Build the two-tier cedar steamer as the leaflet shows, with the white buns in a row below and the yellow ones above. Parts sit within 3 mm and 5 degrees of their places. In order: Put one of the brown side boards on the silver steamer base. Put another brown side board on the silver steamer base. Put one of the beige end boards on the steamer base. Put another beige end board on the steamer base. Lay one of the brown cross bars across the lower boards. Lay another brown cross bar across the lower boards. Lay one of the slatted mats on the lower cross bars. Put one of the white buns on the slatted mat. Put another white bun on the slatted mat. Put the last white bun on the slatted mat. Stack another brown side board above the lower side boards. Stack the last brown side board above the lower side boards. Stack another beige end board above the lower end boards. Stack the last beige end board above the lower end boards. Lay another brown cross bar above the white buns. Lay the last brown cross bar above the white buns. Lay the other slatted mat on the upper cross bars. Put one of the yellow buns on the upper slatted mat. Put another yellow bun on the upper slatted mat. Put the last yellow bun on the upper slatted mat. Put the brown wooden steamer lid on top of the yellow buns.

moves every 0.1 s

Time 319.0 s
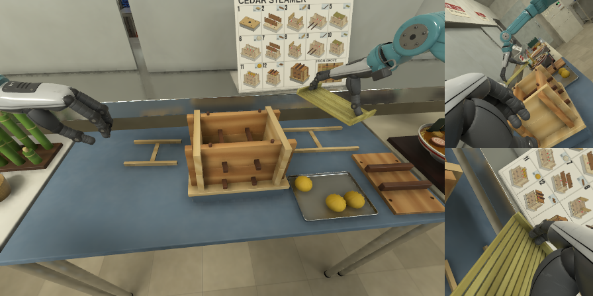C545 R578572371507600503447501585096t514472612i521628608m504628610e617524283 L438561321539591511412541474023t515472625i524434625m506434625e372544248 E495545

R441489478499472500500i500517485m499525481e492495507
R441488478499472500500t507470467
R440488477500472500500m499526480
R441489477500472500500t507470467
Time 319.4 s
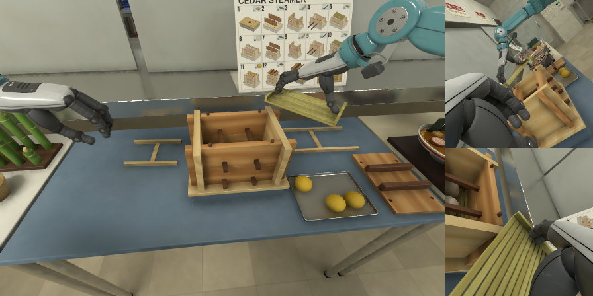C545 R556568362506600506420502560096t515472613i521628608m504628610e612522287 L438561321539591511412541474023t515472625i524434625m506434625e372544248 E495545

R441489478500472500500t507470466m499526479e477494518
R441489478500473500500i500517485m498527479e473492520
R441487478500473500500t507470465i500517484e471495520
R442490478500473500500i500517484m498527478e467497520
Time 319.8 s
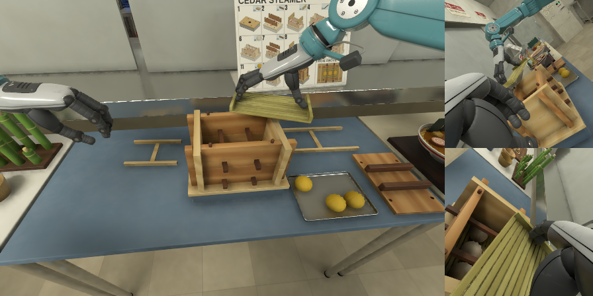C545 R528562351504600508402503518096t514473613i521629607m504629609e602520295 L438561321539591511412540474023t515472625i524434625m506434625e372544248 E495545

R446499479500474500500t508469464m499527478e466500520
R453509482500478500500t510469464m499527478e469506518
R470518489500486500500t511469464i501517484e481508511
R488521495500494500500t512469463e493510506
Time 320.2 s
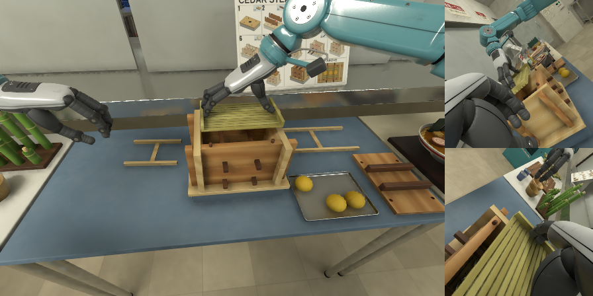C545 R511566345503600509400503491096t513473613i521630607m504629609e590521301 L438561321539591511412541474023t515472625i524434625m506434625e372544248 E495545

R498513498m499527478e499505502
Rt513469463e501502500
Rt515468463
R500500500t516468463
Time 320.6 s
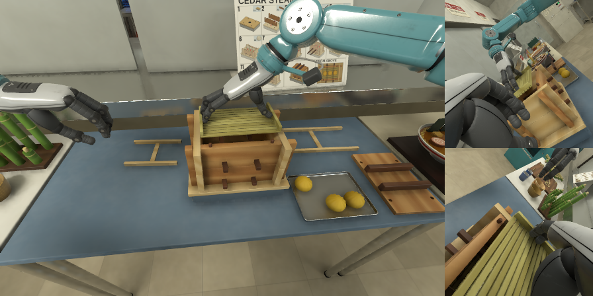C545 R511569345502600509400503491096t512474613i521630607m504629609e590523302 L438561321539591511412541474023t515472625i524434625m506434625e372544248 E495545

Rt516468463
hold
hold
hold
R500501500
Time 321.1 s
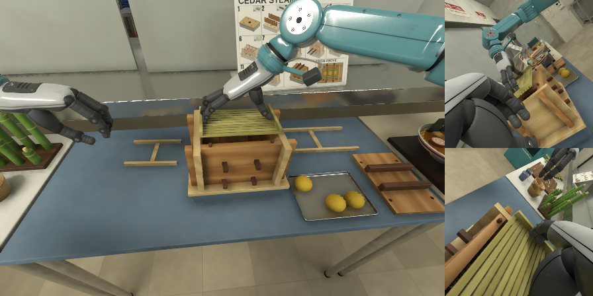C545 R511569345502600509400503491096t517474614i521630607m505629609e590523302 L438561321539591511412541474023t515472625i524434625m506434625e372544248 E495545

R500503500m498527477
R500505500501499499500t511468462i500517485
R500506500
R499506500501499500500t511468462
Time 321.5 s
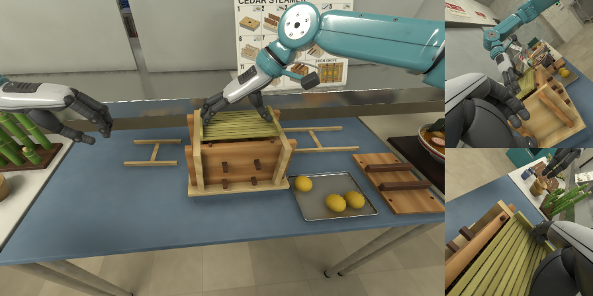C545 R511571345503599510401504490096t516474614i521630608m504630608e590524302 L438561321539591511412541474023t515472625i524434625m506434625e372544248 E495545

R500505500t511468462
R500505500
R500505500
R500505500
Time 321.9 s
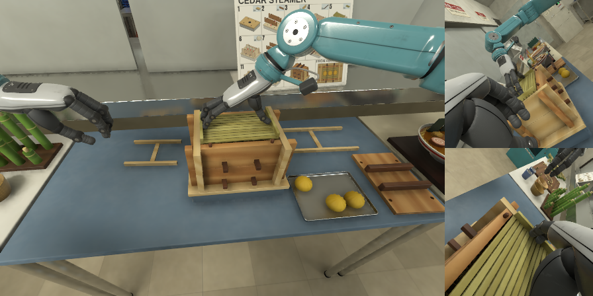C545 R511573345503599511401504490096t515474614i521630608m504630608e590525302 L438561321539591511412541474023t515472625i524434625m506434625e372544248 E495545

R500505500t512468463i501516484
R500504500
R500503500500500500500
hold
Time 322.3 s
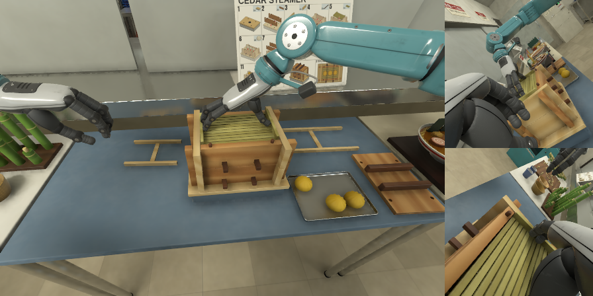C545 R511575345503599511401504490096t516474614i521630607m505630608e590526302 L438561321539591511412541474023t515472625i524434625m506434625e372544248 E495545

Rm498526479
hold
R500502500497500500500
R500507501492501499500m497526479
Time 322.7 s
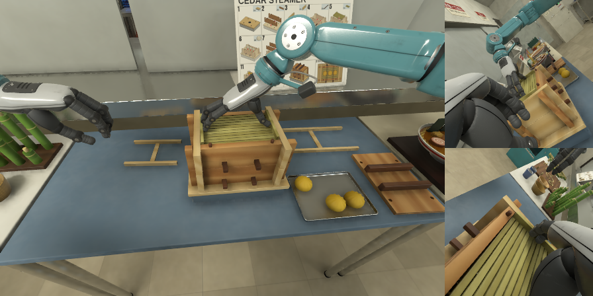C545 R511575345503599510401504490096t515474614i521630607m505630608e590526303 L438561321539591511412541474023t515472625i524434625m506434625e372544248 E495545

R500512501492501499500i500515484
R500516500t511468463m497526480
R500517500
R500516500t512468463
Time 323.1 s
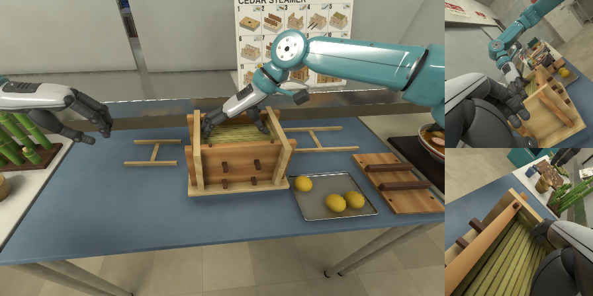C545 R511581345504600503401504490096t515474614i521630605m504630608e588530304 L438561321539591511412541474023t515472625i524434625m506434625e372544248 E495545

R500512500i501515486
R500508500i501515487
R500504500
R500503500m497525481
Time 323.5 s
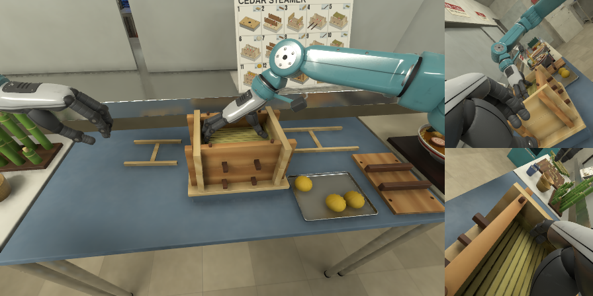C545 R511585345504600503401504490096t515474614i521630606m504630608e588532304 L438561321539591511412541474023t515472625i524434625m506434625e372544248 E495545

Rt511468463
Ri501515487
Rt510470469i501513490m497522485
R500501500t503489494i500498504m499502503
R499501500t500494498i500491509m500493508e499497500
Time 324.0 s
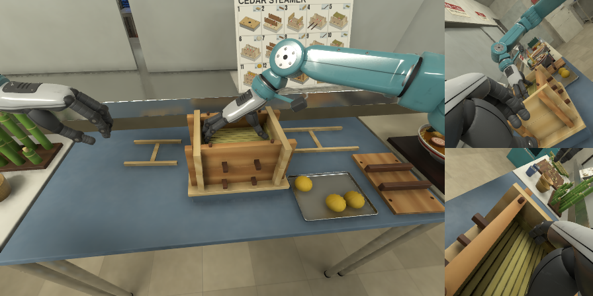C545 R510585345503600503401503490096t518473614i521628609m504628611e588532304 L438561321539591511412541474023t515472625i524434625m506434625e372544248 E495545

R499501499t497496498i500494505m500496504e499497500
R500500500t498499499i500493505m500494504e499498500
R500498500t499501500i500496502e500497499
R500495500t499502501
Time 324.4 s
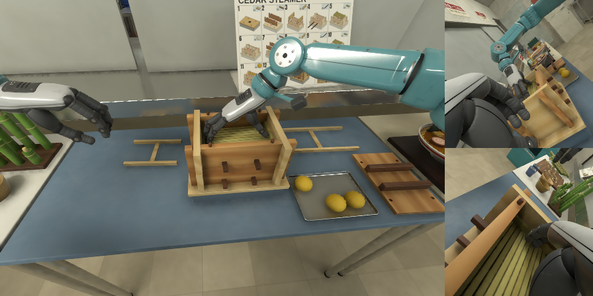C545 R510584344503600503401504490096t516472613i521621615m504622616e588531304 L438560321539591511412541474023t515472625i524434625m506434625e372544248 E495545

R500492500t499501500i500498501m500499500
R500488500t500504502i500495503m500497501
R500483500t500509505i500491504m500495502
R500479500t500499500i500501500m500499501
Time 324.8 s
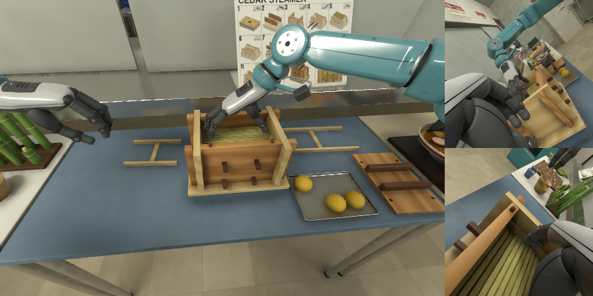C545 R510578344504600503401504490096t515478617i521614618m504618617e587528304 L438560321539591511412541474023t515472625i524434625m506434625e372544248 E495545

R499473500t500497498i500502499m500500501
R500466500t500496498i500506497m500502499e497482497
R500467500
R500474500i500502499
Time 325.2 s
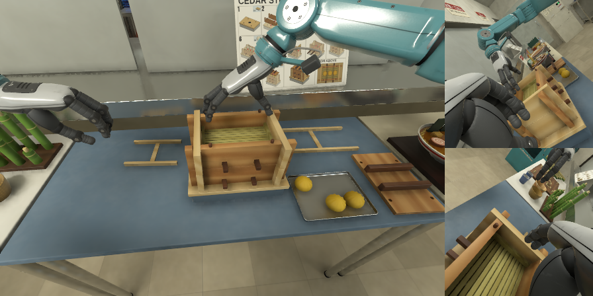C545 R510565345504600503401504490096t515474615i521620615m504620617e586522303 L438561321539591511412541474023t515472625i524434625m506434625e372544249 E495545

R500485500
hold
R500499500
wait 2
Ri501499501
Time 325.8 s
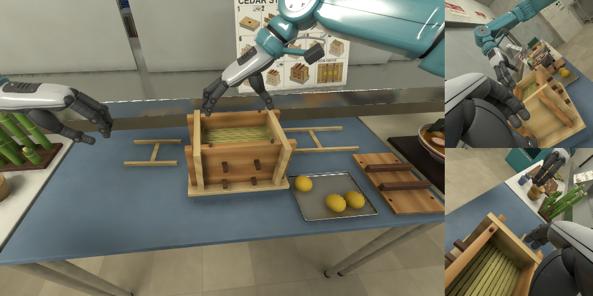C545 R510562344504600503401504490096t515474615i521620615m504620616e586521303 L438561321539591511412541474023t515472625i524434625m506434625e372544248 E495545

Rt500503503i501495504m501498502
Rt503508505i502490506m501493505
Rt501512507i502492506m502490507
Rt501511505i502491505m502489506
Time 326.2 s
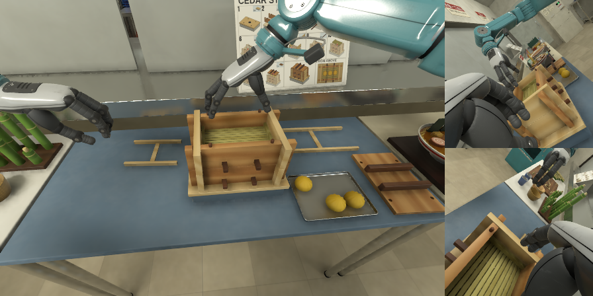C545 R510562344504600503401504490096t516483621i523612622m506612622e586521303 L438561321539591511412541474023t515472625i524434625m506434625e372544248 E495545

Ri501494503m501492504
Rt499503501
Ri500498501
hold
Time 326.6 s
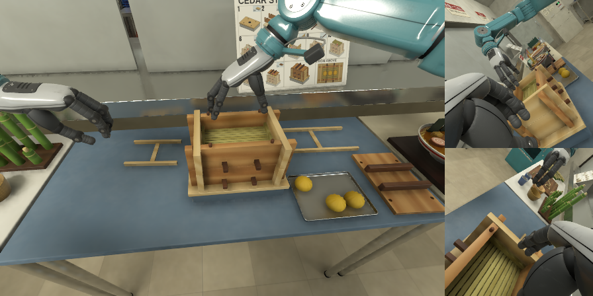C545 R510562344504600503401504490096t515487623i524606624m506606625e586521303 L438561321539591511412541474023t515472625i524434625m506434625e372544248 E495545

hold
R502500498t500503501m500499500
R512501489500501500500t500512501i500494501m500493500
R524502479500502500500t500517501i500489501m500488500
